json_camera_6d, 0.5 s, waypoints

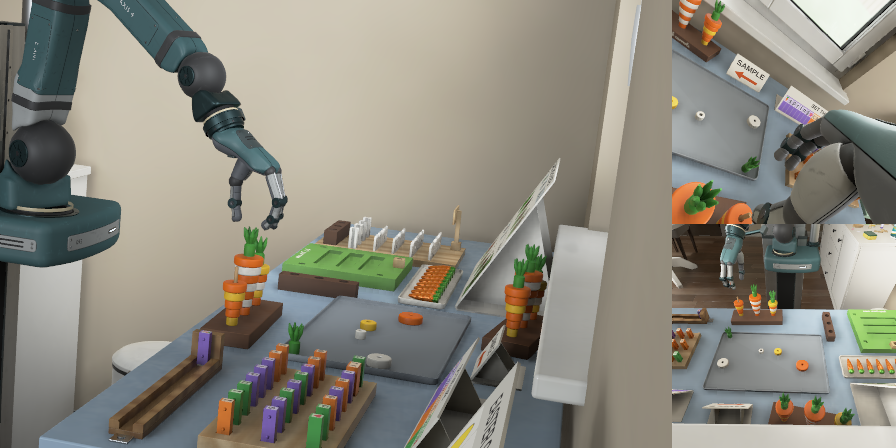R -129 -11 1748, -9 98 18, 82 18 -55, 50, tips 15 14 124, 24 79 126, 6 79 125. Base. Camera 515, 10 -98 -18
{"arm": {"position": [-0.129, -0.011, 1.748], "rotation": [0.570, -0.092, 0.816, 0.816, 0.176, -0.550], "gripper": 0.050, "thumb": [0.015, 0.014, 0.124], "index": [0.024, 0.079, 0.126], "middle": [0.006, 0.079, 0.125]}, "base": [0.000, 0.000, 0.000]}

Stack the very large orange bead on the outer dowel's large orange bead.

{"arm": {"position": [0.036, 0.029, 1.870], "rotation": [0.277, -0.145, 0.950, 0.956, 0.141, -0.257], "gripper": 0.050, "thumb": [0.015, 0.014, 0.124], "index": [0.024, 0.080, 0.126], "middle": [0.006, 0.080, 0.125]}, "base": [0.000, 0.000, 0.000]}
